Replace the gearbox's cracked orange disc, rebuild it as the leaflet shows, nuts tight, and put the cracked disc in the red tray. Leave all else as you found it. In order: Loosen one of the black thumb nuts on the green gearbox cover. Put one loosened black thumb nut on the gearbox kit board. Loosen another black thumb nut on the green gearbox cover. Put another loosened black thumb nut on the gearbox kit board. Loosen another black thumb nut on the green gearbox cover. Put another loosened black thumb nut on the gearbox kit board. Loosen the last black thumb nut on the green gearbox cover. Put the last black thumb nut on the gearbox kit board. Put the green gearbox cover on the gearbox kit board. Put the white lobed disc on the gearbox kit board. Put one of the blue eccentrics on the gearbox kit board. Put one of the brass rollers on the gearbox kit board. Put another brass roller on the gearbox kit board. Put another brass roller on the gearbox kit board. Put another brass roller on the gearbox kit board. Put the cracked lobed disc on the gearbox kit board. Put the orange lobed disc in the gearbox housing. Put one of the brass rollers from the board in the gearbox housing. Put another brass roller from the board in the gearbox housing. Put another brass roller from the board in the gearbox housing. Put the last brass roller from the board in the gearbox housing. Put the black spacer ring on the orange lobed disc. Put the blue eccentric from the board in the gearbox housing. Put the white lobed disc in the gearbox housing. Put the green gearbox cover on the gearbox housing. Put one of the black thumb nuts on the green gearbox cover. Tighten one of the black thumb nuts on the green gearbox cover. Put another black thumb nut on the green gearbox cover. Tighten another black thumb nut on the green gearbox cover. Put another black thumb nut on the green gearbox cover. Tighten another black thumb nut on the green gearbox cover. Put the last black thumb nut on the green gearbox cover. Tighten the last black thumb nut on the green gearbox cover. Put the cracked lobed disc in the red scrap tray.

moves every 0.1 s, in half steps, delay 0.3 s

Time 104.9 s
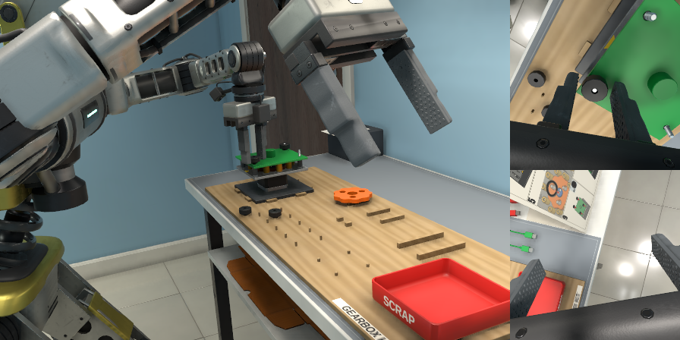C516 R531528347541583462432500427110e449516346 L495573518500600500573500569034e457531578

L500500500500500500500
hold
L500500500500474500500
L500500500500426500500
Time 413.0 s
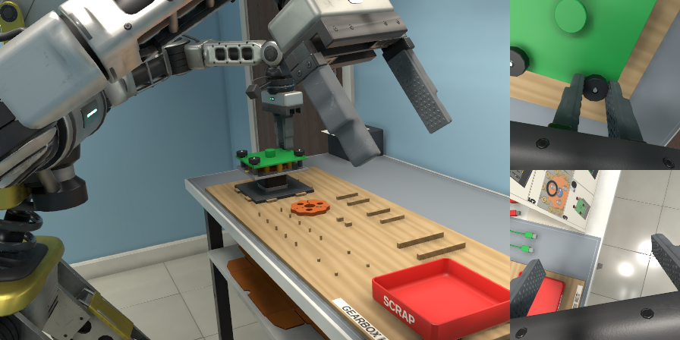C516 R531527347541583462432500426110e449516346 L513574546501600500473500596023e450519582

L500500500500528500500
hold
hold
L500500500500494500514
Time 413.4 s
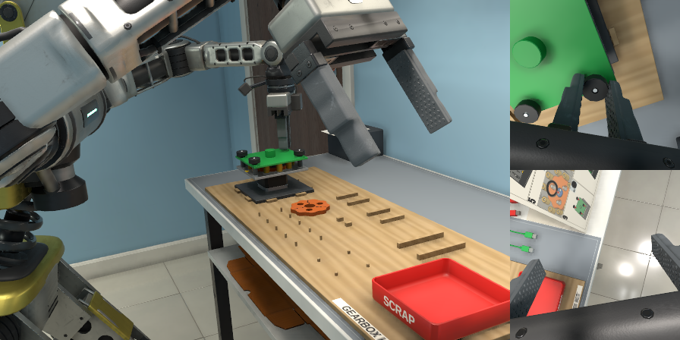C516 R531528347541583462432500427110e449516345 L513574546500600500527500596023e450519582

L500500500500482500511
L500500500500444500500e500492498
L500500500500404500500
L500500500500386500500
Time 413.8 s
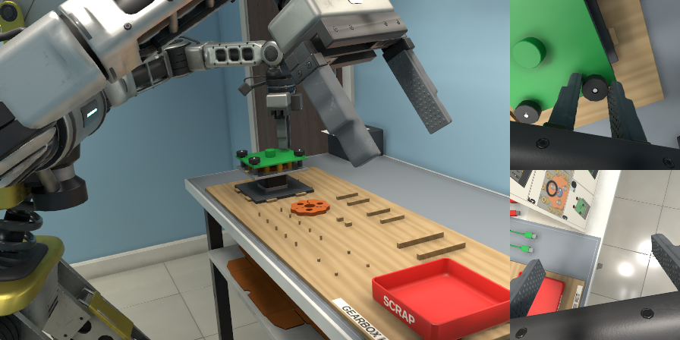C516 R531528347541583462432500427110e449516345 L513574546500600500521500598035e450519582

L500500500500382500500e500492498
L500500500500380500500
L500500500500380500500
L500502500500380500500e500492498
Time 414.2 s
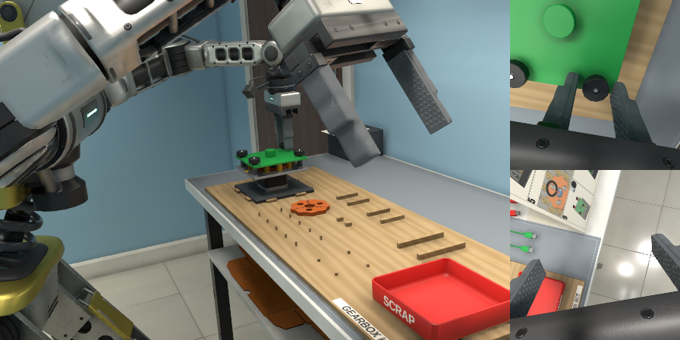C516 R531528347541583462432500427110e449516345 L513574546500600500438500579034e450518582

L500500500500380500500
L498498500500380500500
L498500500500380500500e498490498
L500500500500382500500
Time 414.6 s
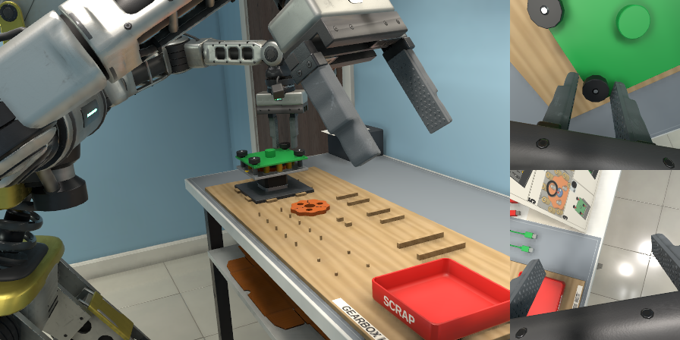C516 R531527347541583462432500426110e449516345 L513574546501600500400501502034e450516581

L502500500500382500500
L500500500500380500500e500488496
L500500500500380500500
L500498500500380500500
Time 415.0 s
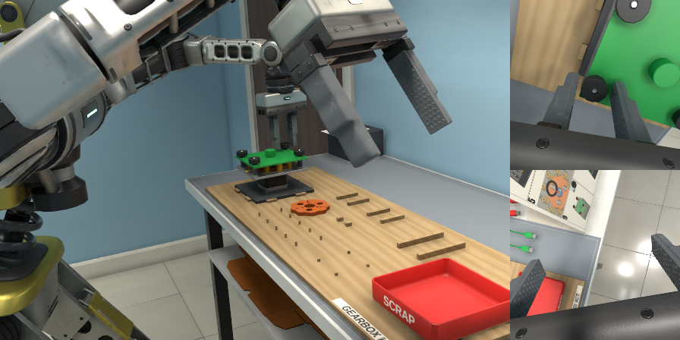C516 R531528347541583462432500427110e449516345 L513574546501600500426501432034e450515581

L500500500500380500500e502492496
L500502500500380500500
L500500500500382500500e500488496
L500500500498382500500
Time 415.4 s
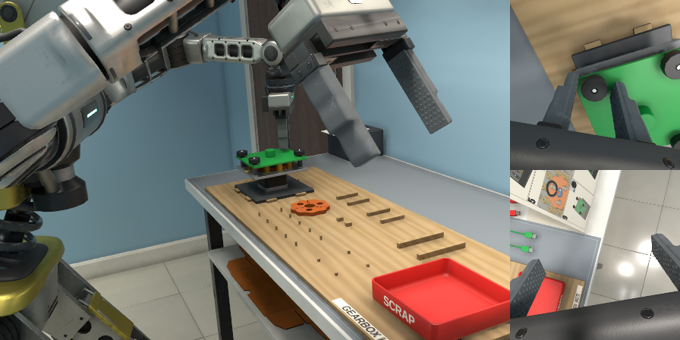C516 R531527347541583462432500426110e449516346 L513574546500600501517501401034e450513580

L500498500500380500500
L500500500500380500500e498488496
L500500500500380500500
L500500500500380500500e498484494
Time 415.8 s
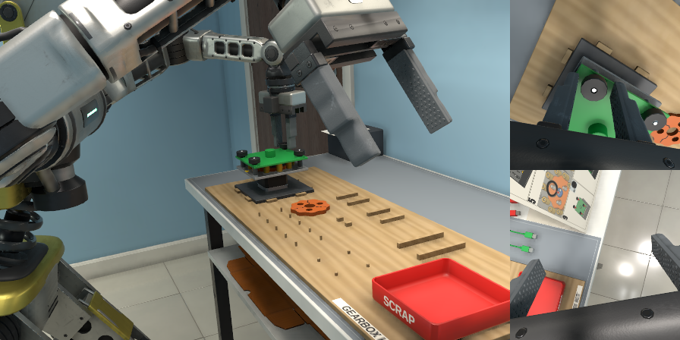C516 R531528347541583462432500427110e449516345 L513574546500600500580500441034e450511580

L500500500500382500500
L500500500500382498500
L500500500500388500500e498488496
L500500500500428500500
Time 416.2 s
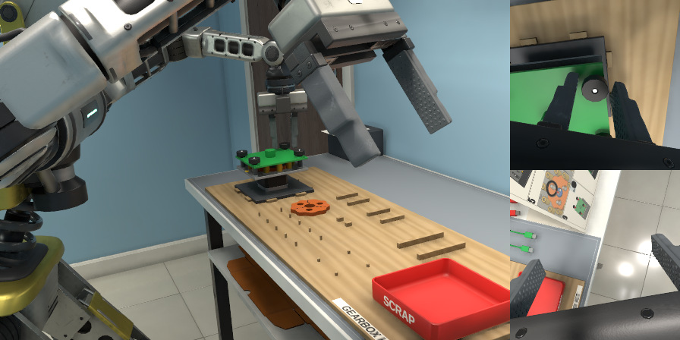C516 R531528347541583462432500426110e449516346 L513574546500600500594500534034e450508578

hold
L500500500
L500500500500500500500
L500500500
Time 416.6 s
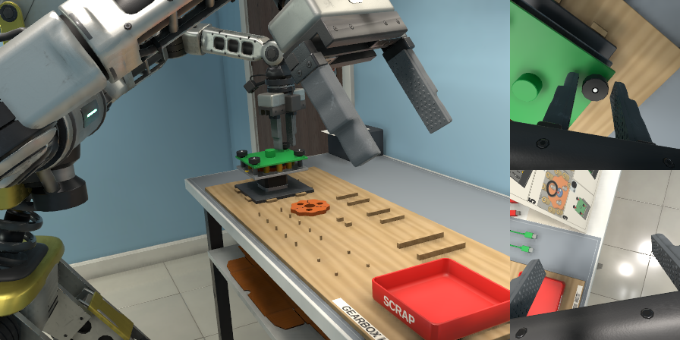C516 R531527347541583462432500426110e449516346 L513574546500600500571500570034e450506578

hold
L500500500500500500480
hold
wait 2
L500500500500508500500
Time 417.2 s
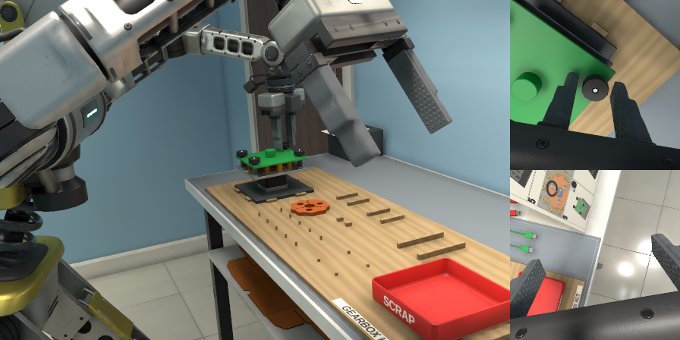C516 R531528347541583462432500426110e449516346 L513574546500600500571500571025e450506578

L500500500500550500500
L500500500500594500500e500508504
L500500500500616500500
L500500500500620500500
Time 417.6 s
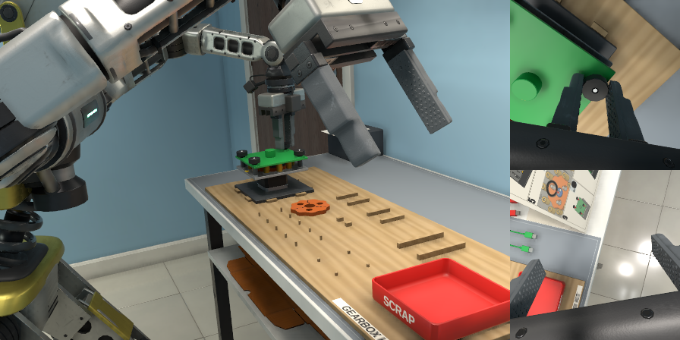C516 R531528347541583462432500427110e449516345 L513574546500600500581500559025e450507578

L500500500500620500500e500512504
L500500500500620500500
L500500500500620500500
L500500500500620500500e502508502
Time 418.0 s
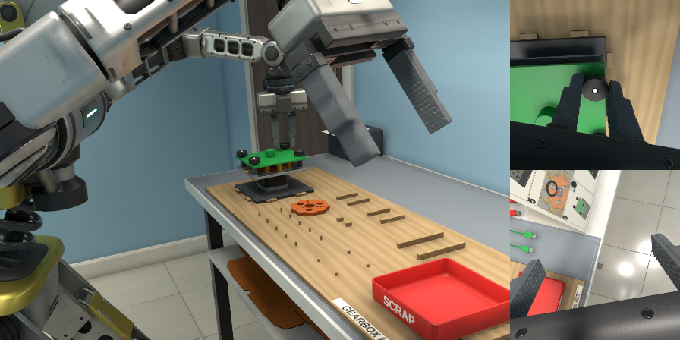C516 R531528347541583462432500426110e449516346 L513574546500600500599500488025e450510579

L502500500500622500500
L502500500500622500500
L502500500500620500500e502508502
L502500500500620500500
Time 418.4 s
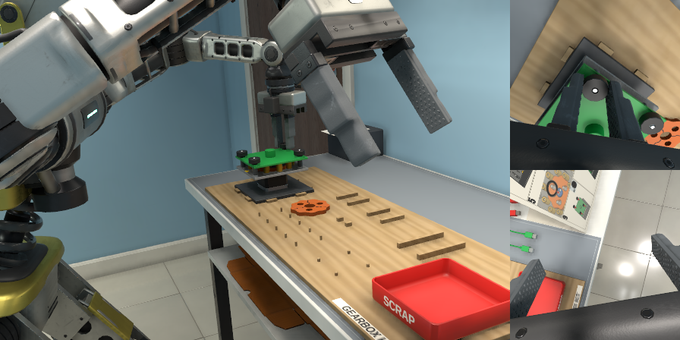C516 R531527347541583462432500426110e449516346 L513574546500600500544500410025e450512580

L502500500500620500500
L502500498500620500500e502506500
L502500498500620500500
L502500498500622500500
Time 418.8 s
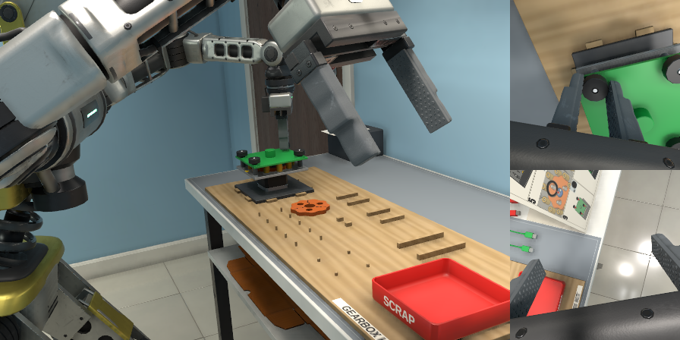C516 R531527347541583462432500426110e449516346 L513574546500600500468500405025e450514581

L500500498500622500500e502504500
L500500498500620500500
L500500498500620500500
L500500498500620500500e502504500
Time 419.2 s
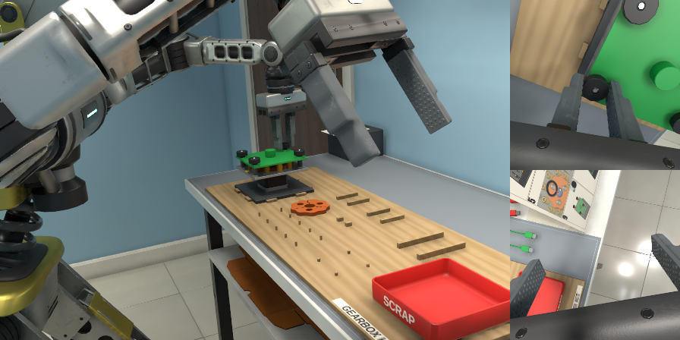C516 R531527347541583462432500427110e449516346 L513574546500600500403500475025e450516581

L500500498500620500500
L500500498500622500500
L500500498500622502500
L500500498500620502500e502506500
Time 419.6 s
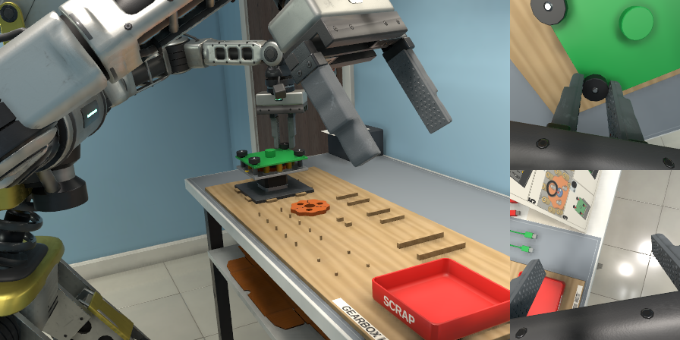C516 R531527347541583462432500426110e449516346 L513574546501600500419500559025e450517581

L500500498500620500500
L500500498500612500500e500502500
L500500500500572500500
L500500500500528500500
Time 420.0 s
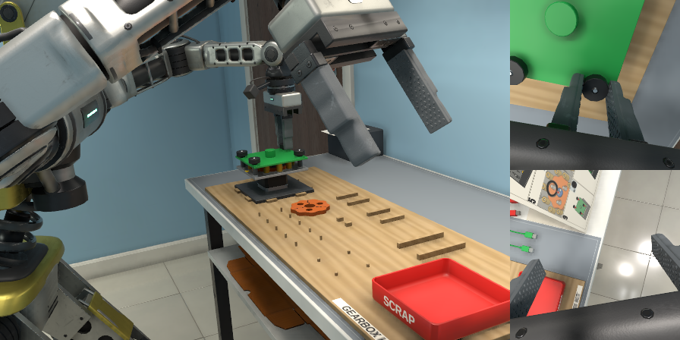C516 R531527347541583462432500426110e449516345 L513574546500600500484500599025e450519582

hold
hold
L500500500500494500515
L500500500500482500509
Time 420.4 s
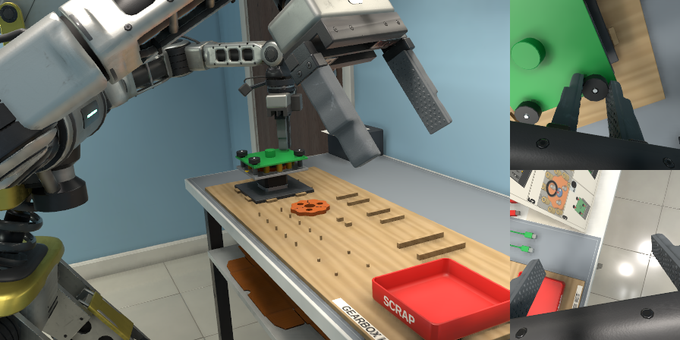C516 R531528347541583462432500427110e449516346 L513574546500600500527500596025e450519582

L500500500500444500500
L498500500500406500500e500490498
L498500500500388500500
L500498500500384500500
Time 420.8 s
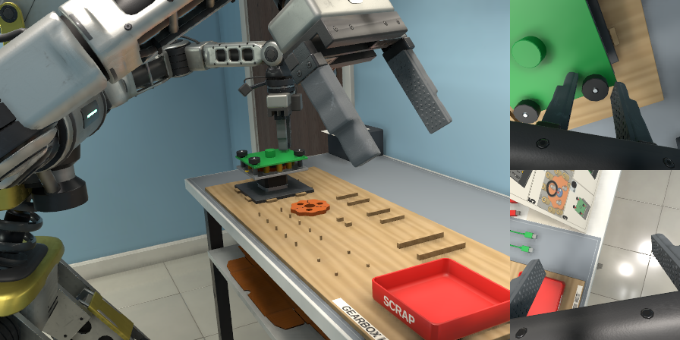C516 R531528347541583462432500427110e449516346 L513574546500600500517500599034e450519582

L502500500500382500500
L502500500500382500500e502490496
L500500500500382500500
L500500500500382500500
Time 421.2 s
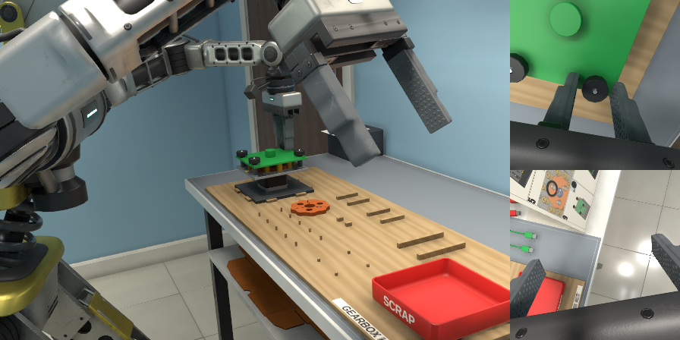C516 R531528347541583462432500426110e449516346 L513574546500600500431500572034e450518582

L498500500500382500500e500492498
L500500500500382500500
L500500500500382500500
L500500500500382500500e500488496
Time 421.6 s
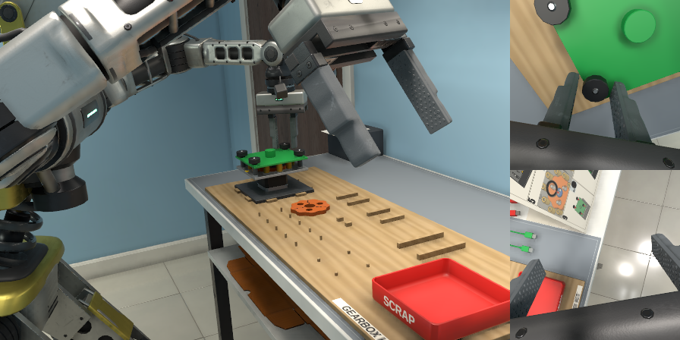C516 R531528347541583462432500427110e449516346 L513574546500600500400500505034e450516581

L500500500500384500500
L500498500500384500500
L500500500500382500500e502492496
L500500500500382500500
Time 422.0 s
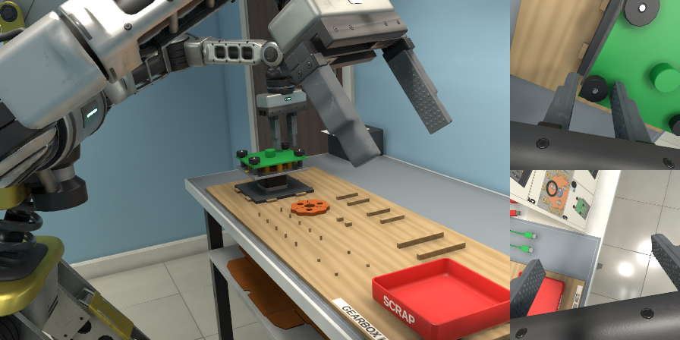C516 R531528347541583462432500426110e449516346 L513574546501600500432501427034e450514581

L500500498500382500500e500488496
L500502500500382500500
L500500500500382500500
L500500500500382500500e498488496
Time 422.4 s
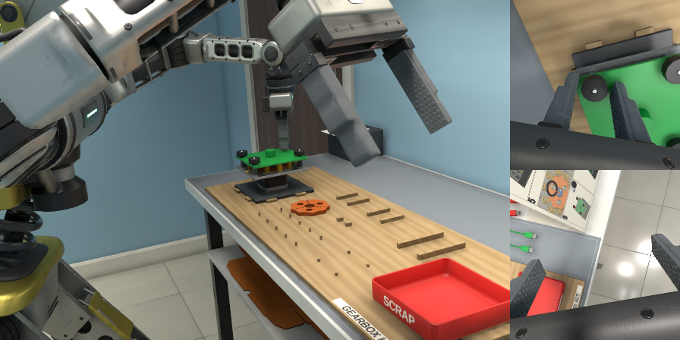C516 R531527347541583462432500427110e449516346 L513574546500600500522500402034e450512580

L500498500500384500500
L500498500500384498500
L500500500500382500500e498488496
L500502502500390500500
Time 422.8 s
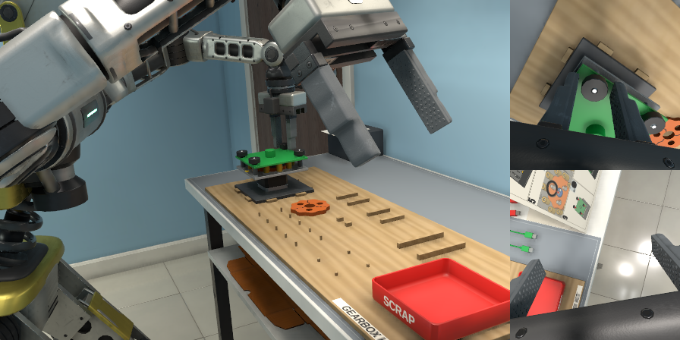C516 R531528347541583462432500427110e449516346 L513574546500600500588500453034e450510579

L500500500500430500500
hold
L500500500500496500500
hold
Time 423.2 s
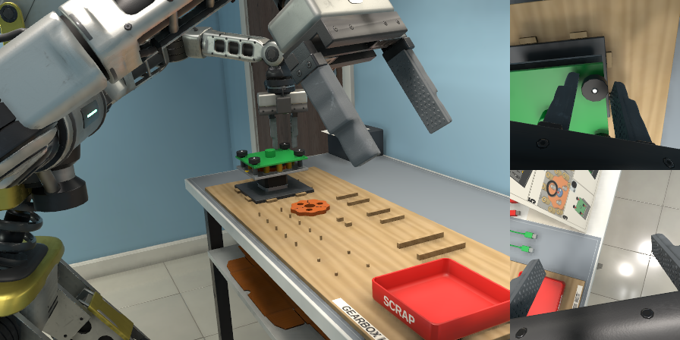C516 R531528347541583462432500426110e449516346 L513574546500600500598500521034e450508579

hold
L500500500500500500480
hold
hold
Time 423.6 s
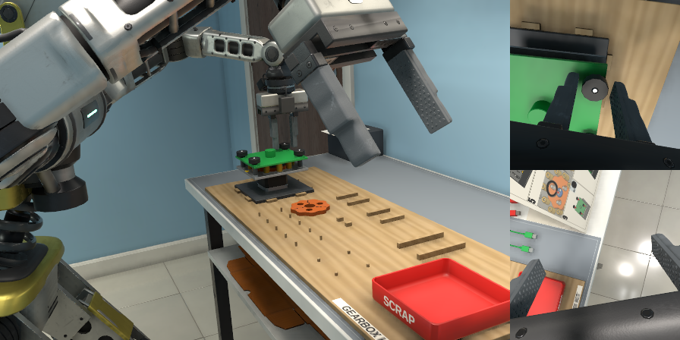C516 R531528347541583462432500427110e449516346 L513574546500600500597500525034e450508579

hold
L500500500500508500500
L500500500500548500500
L500500500500590500500e500508504
L500500500500612500500
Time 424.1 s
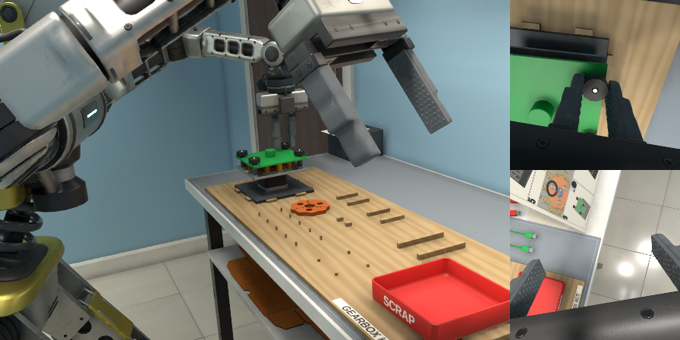C516 R531528347541583462432500426110e449516346 L513574546500600500597500525023e450509579

L500500500500616500500e498506504
L500500500500616500500
L500500500500616500500
L500500500500616500500e502508502
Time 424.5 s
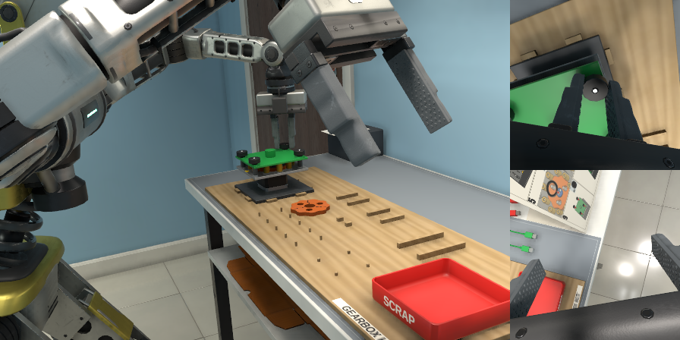C516 R531528347541583462432500426110e449516346 L513574546500600500588500452023e450510579

L502500500500614500500
L502500500500614500500
L502500500500616502500e500508502
L502500500500616502500
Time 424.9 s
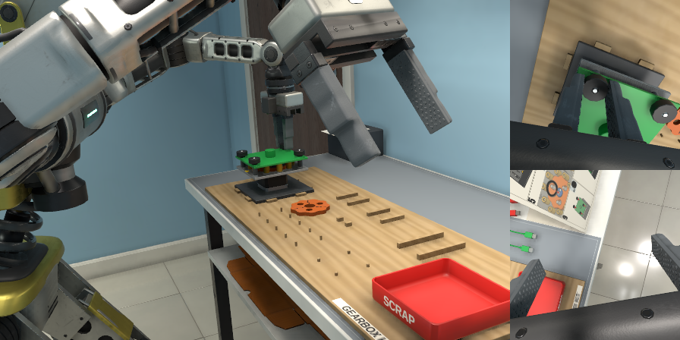C516 R531527347541583462432500426110e449516346 L513574546500600500522500402023e450512580

L502500498500616500500
L502500498500616500500e502504500
L502500498500616500500
L502500498500616500500
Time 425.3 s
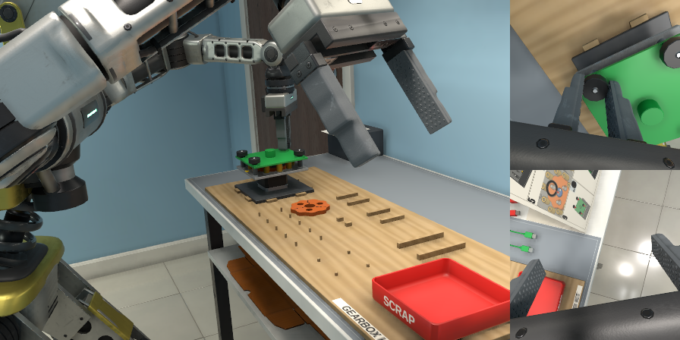C516 R531528347541583462432500427110e449516346 L513574546500600500450500413023e450515581

L500500498500616500500e500506502
L500500498500616500500
L500500498500616500500
L500500498500616500500e502506500
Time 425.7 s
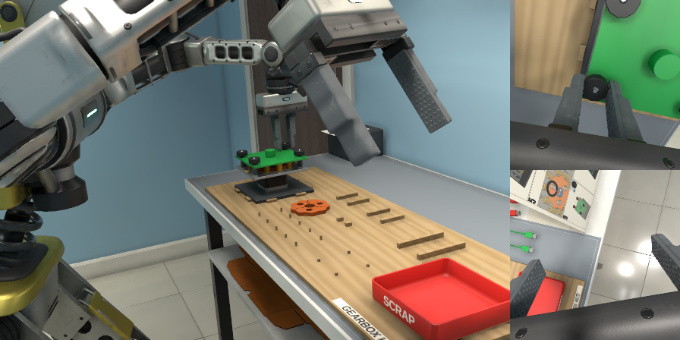C516 R531527347541583462432500426110e449516346 L513574546500600500402500481023e450516581

L500500498500616500500
L500500498500616500500
L500500498500608500500e500502500
L500500498500570500500
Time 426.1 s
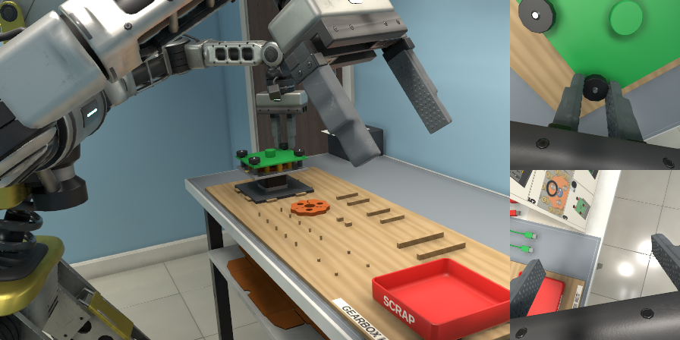C516 R531528347541583462432500427110e449516345 L513574546500600500421500561023e450518581

L500500498500530500500
hold
hold
L500500500500514500500
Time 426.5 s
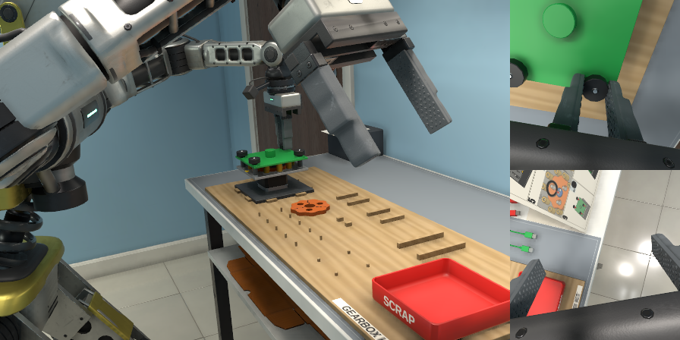C516 R531528347541583462432500427110e449516346 L513574546500600500469500595023e450518582

L500500498500526500500
L500500498500540500500
L500500498500546500500
L500500500500534500500
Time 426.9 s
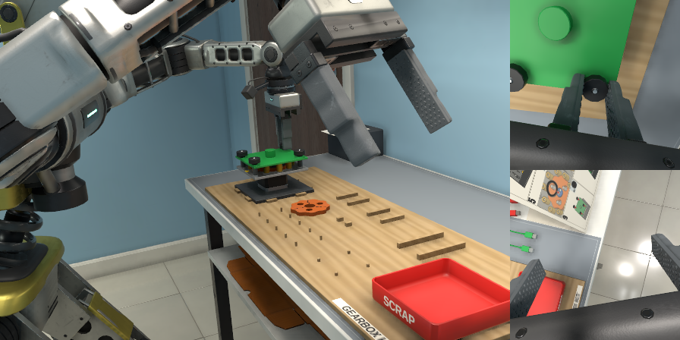C516 R531527347541583462432500426110e449516346 L513574546500600500475500597023e450518582

hold
hold
hold
R497500526502506502476 L500500498500502502515
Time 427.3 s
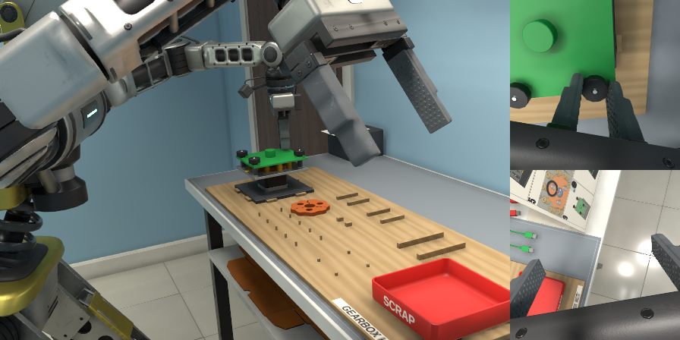C516 R531527347541583462432500427110e449516346 L513574546501600500498500600025e450519582

R496502554504512504500 L500498498500502502510
R494502586508518506500 L500482500
R489502606510524508500 L500460502
R489502620512528511500e546448550 L496438502500494500500e492474498
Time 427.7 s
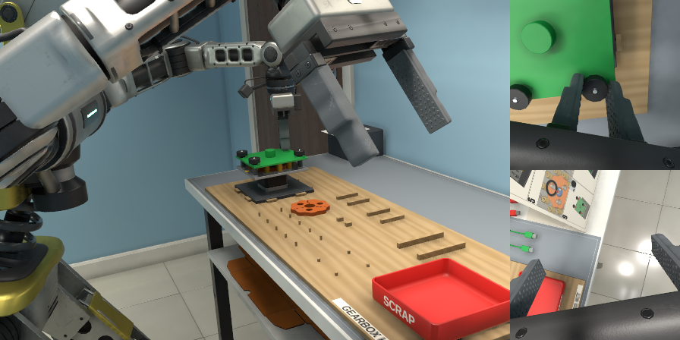C516 R530528351539584462430500428090e451515347 L513574546500600500498500600038e451519581

R490502626512528511500e537428560 L488426501500486500500e488468499
R488500626512528509500e529420569 L470440503500468500500e476476509
R488502628514528507500e525422577 L454464504500450500500
R488500626514528507500e522430583 L444482506500438500500
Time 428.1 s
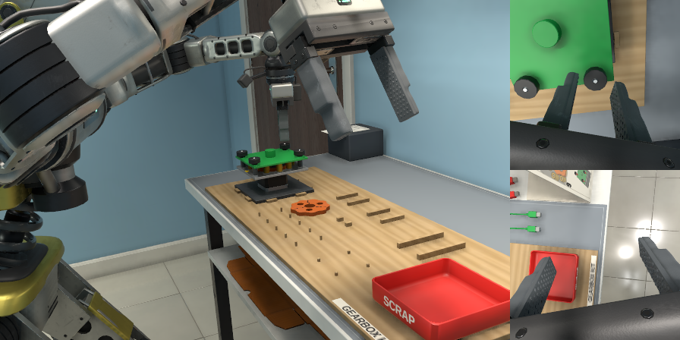C516 R529528374527589462418500442086e461504357 L513564546500600500496500600035e449514581

R488500626514528507500e530450583 L442490505500434500500
R490502626514528505500e536474582 L440492505500434500500
R490502628516528505500e536486582 L440492505500434502500
R490502628516528503500e534490584 L444492506500438502500
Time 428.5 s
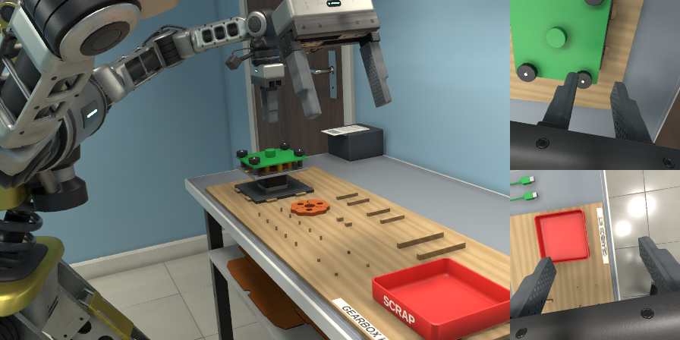C516 R526528404513593467407500463086e467490375 L501557547501600500454500589035e441513586

R490500630516528503500e530494585 L452494504500446500500
R492502628516528503500e526498589 L464496502500460500500
R492502628514528501500 L478498503500472502500
R492502628514528501500 L490498502
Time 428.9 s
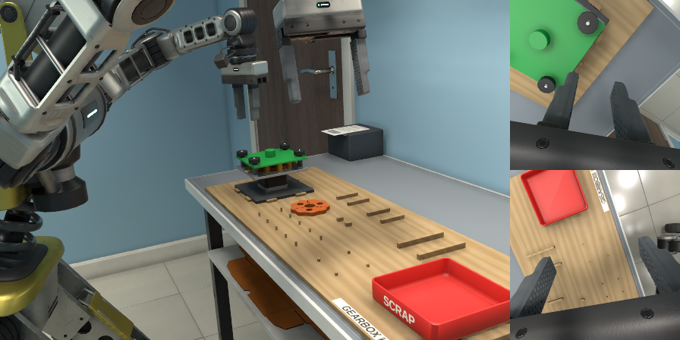C516 R525528428505596474402500481086e474488393 L490555548500600500423500563035e432514590

R492502628516528501500 L496498500500496500500
R492502628516528499500
R492502628516528497500
R494504628514526497500
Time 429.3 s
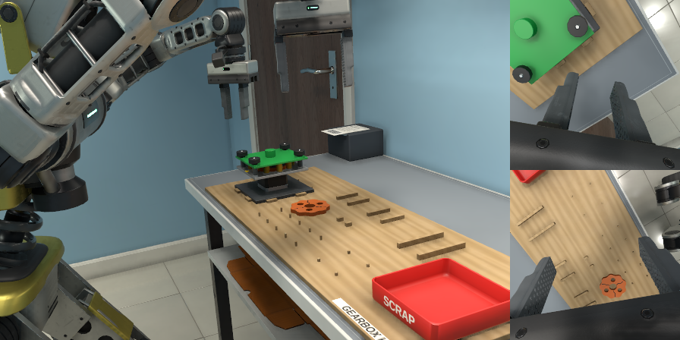C516 R523529456499599484400500502086e478489413 L486555549500600500413500549035e430515591

R495512620514526497500
R496542598510520496500
R499576568508514496500
R500606534504508498500
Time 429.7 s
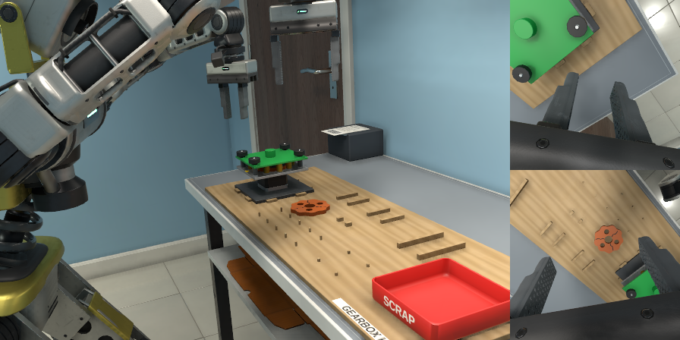C516 R522530486499600496403500525086e477495436 L486555549500600500413500549035e430515591

R502618510
R502624498502500500500
R500622498
R500614498
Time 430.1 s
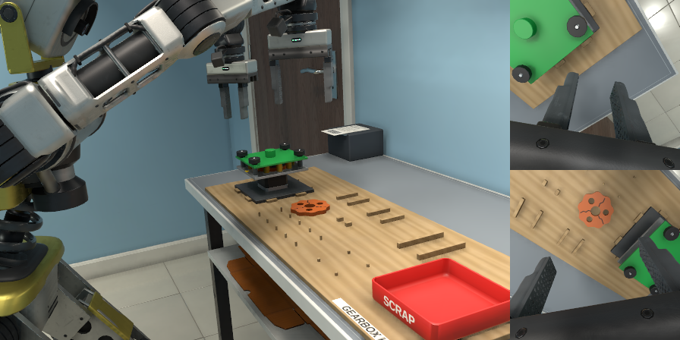C516 R522547496500600499405500532086e481502437 L486555549500600500413500549035e430515591

R500602500
R500576500
R500550500
R500524500 L500500500
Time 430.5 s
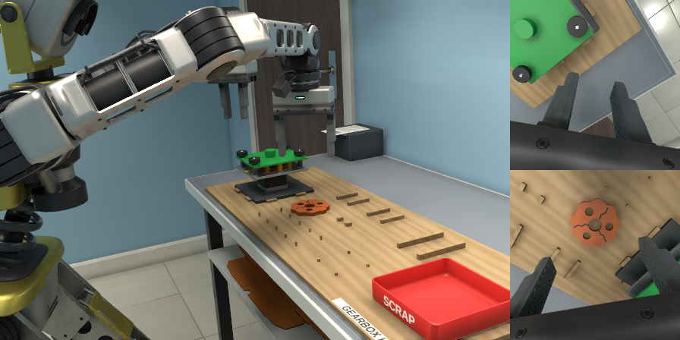C516 R522572495500600500405500531086e486512433 L486555549500600500413500549035e430515591

R500508500
hold
hold
R500518500e500502504
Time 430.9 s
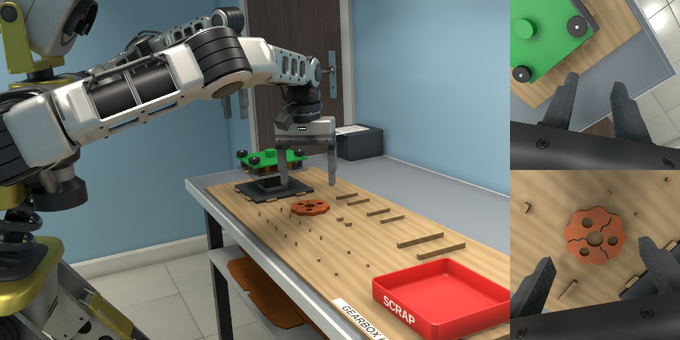C516 R522582495500600500405500531086e487515433 L486555549500600500413500549035e430515591

R500538500
R500548502
R500546502
R500538500
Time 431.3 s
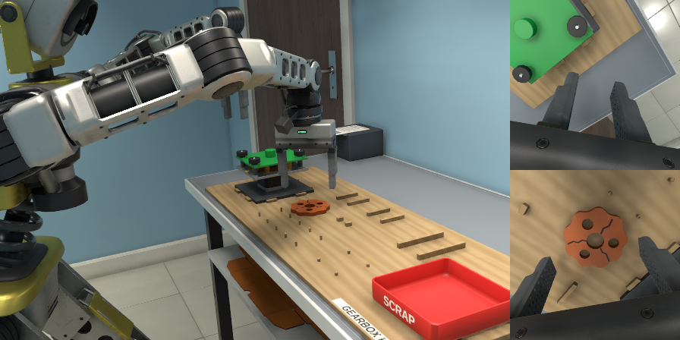C516 R522587495500600500405500531086e487516434 L486555549500600500413500549035e430515591

R500526500
R500512500
R500504500
hold
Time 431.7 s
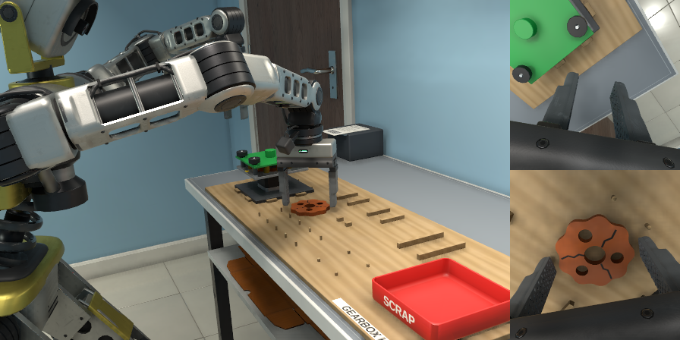C516 R522594496500600500405500531086e488520434 L486555549500600500413500549035e430515591

hold
R500500500500500500483
hold
hold
hold
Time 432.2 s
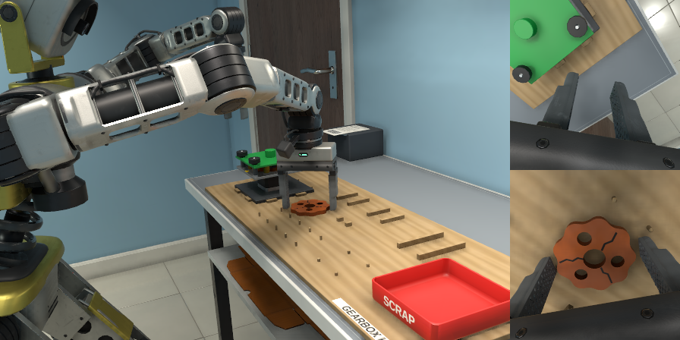C516 R522594496500600500405500531078e488521435 L486555549500600500413500549035e430515591

R500490500
R500472500
R502452496
R505436488
R511440466
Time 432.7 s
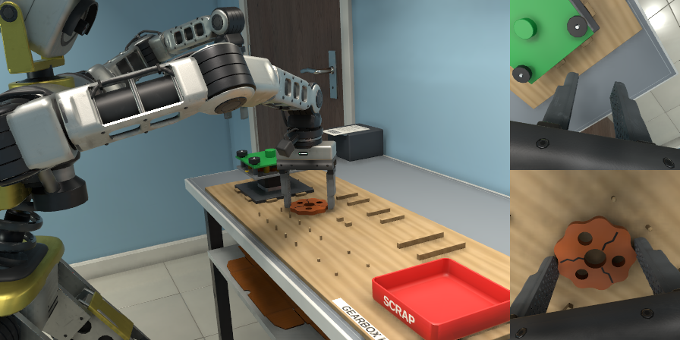C516 R522590495500600500405500531078e488519434 L486555549500600500413500549035e430515591

R521458437500502500500
R530480411
R537492396500504500500
R539498388
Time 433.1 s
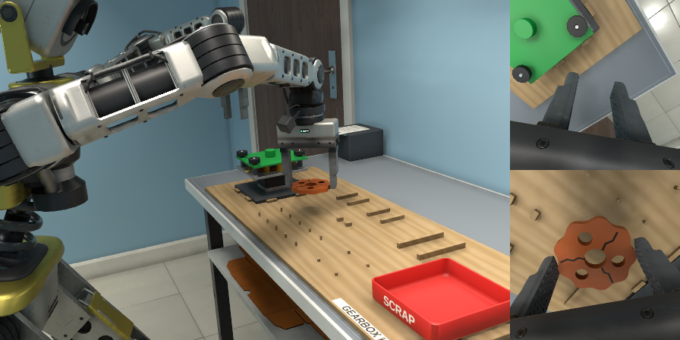C516 R525580486500600500405500532078e488512427 L486555549500600500413500549035e430515591

R539500384e500490418
R539500384498502500500
R539500386500504500500
R539500386500504502500
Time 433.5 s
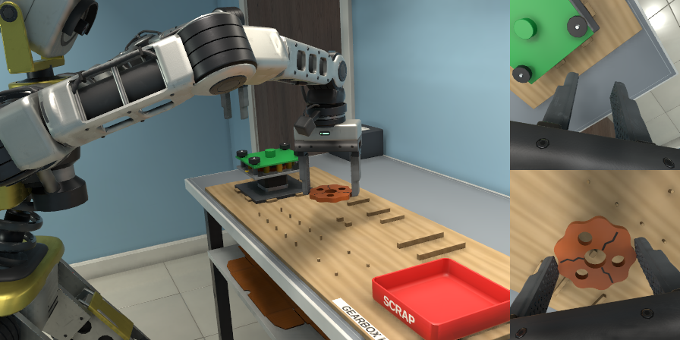C516 R533579462500600500406500534078e489510408 L486555549500600500413500549035e430515591

R539500384
R539500384498504500500
R539500386
R539500386500504500500
